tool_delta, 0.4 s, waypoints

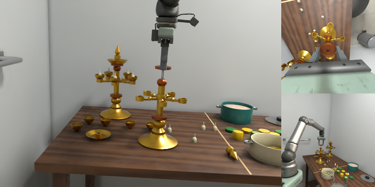R 81 102 873, 0 100 0, -8 0 -100, 53. Base. Camera 376, 1 23 97, 100 -5 0

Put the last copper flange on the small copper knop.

R500500525500500500490 B500500500
